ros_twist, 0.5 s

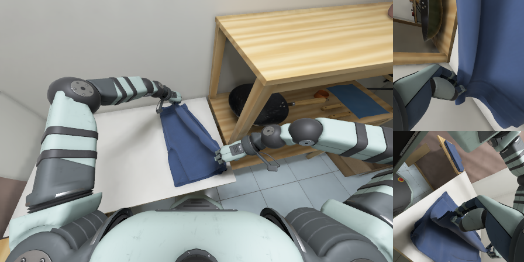R 302 -105 136, 13 16 -98, -24 96 13, 0, tips 14 37 102, 18 50 106, 5 50 105, -11 46 103. L 667 127 76, 42 26 -87, -28 95 14, 0, tips 15 -37 103, 17 -51 106, 3 -48 105, -11 -42 102. Base. Head 0 57. Camera 124 -1 626, 54 0 -84, 0 -100 0

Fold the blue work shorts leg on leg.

right_twist: {linear: {x: 0.013, y: -0.052, z: -0.122}, angular: {x: 0.10, y: 0.01, z: 0.03}}
right_gripper: {position: 0.000}
right_thumb: {thumb_x: 0.000, thumb_y: 0.000, thumb_z: 0.000}
right_index: {index_x: 0.000, index_y: 0.000, index_z: 0.000}
right_middle: {middle_x: 0.000, middle_y: 0.000, middle_z: 0.000}
right_ring: {ring_x: 0.000, ring_y: 0.000, ring_z: 0.000}
left_twist: {linear: {x: 0.009, y: -0.019, z: -0.059}, angular: {x: 0.10, y: 0.10, z: 0.07}}
left_gripper: {position: 0.000}
left_thumb: {thumb_x: 0.000, thumb_y: 0.000, thumb_z: 0.000}
left_index: {index_x: 0.000, index_y: 0.000, index_z: 0.000}
left_middle: {middle_x: 0.000, middle_y: 0.000, middle_z: 0.000}
left_ring: {ring_x: 0.000, ring_y: 0.000, ring_z: 0.000}
cmd_vel: {linear: {x: 0.000, y: 0.000}, angular: {z: 0.000}}
head: {pan: 0.00, tilt: 0.00}
